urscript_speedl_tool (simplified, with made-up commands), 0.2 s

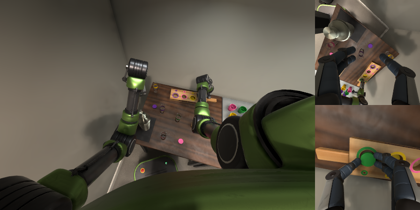R 384 835 551, 0 100 0, -100 0 -8, 29, tips 0 -23 145, 12 22 146, -12 23 146. L -99 563 435, 0 100 0, -27 0 96, 56, tips 0 37 146, 12 -35 146, -12 -35 146. Base. Head -15 60. Camera 884, 0 87 50, 100 0 0

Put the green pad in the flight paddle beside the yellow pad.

right: speedl(in_tool([0.001, -0.002, 0.003, 0.00, 0.00, 0.00]), a=5)
right: rq_move(194)
right: set_thumb([0.000, -0.029, 0.004])
right: set_index([0.000, 0.025, 0.003])
right: set_middle([0.000, 0.026, 0.003])
left: speedl(in_tool([0.000, 0.000, 0.000, 0.00, 0.00, 0.00]), a=5)
left: rq_move(142)
left: set_thumb([0.000, 0.000, 0.000])
left: set_index([0.000, 0.000, 0.000])
left: set_middle([0.000, 0.000, 0.000])
set_base([0.000, 0.000, 0.00])
set_head([0.00, 0.00])
